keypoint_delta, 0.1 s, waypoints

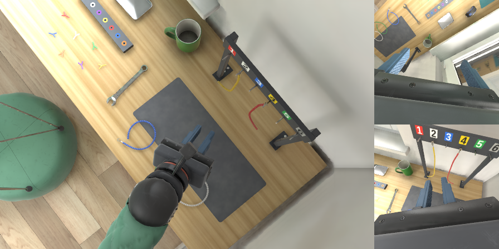R 38 824 71, 46 61 64, 88 -20 -43, 21. L -124 610 470, 0 100 0, 11 0 99, 110. Camera 1200, 0 99 11, 100 0 0

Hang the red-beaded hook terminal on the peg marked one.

R568561546563465487536481469 L500500499499499501500499501
